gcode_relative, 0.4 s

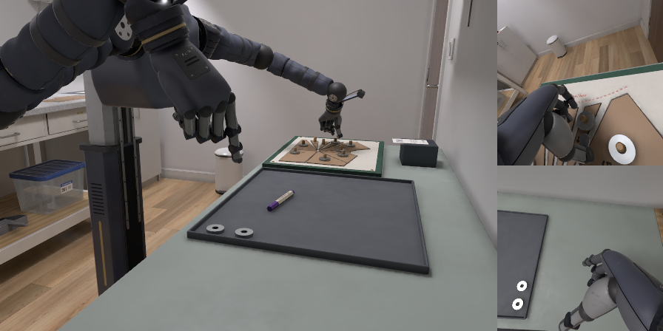R 426 -456 255, -26 48 -84, 88 -23 -41, 72, tips 15 -12 123, 15 106 124, 6 44 75, -10 40 66, -21 39 60. L 435 677 47, 15 9 -98, 51 -86 0, 31, tips 16 -15 108, 16 -78 108, 7 -44 72, -10 -40 62, -21 -39 57. Base. Camera 687 -977 363, -34 90 -26, 94 35 0

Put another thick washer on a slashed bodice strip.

T2 G91 G1 X21.7 Y-76.4 Z3.9 A-0.2 B0.4 C-12.8 S31.4
T2 M100 (ring) 0.0 0.1 2.7
T2 M100 (little) -0.4 0.1 1.1
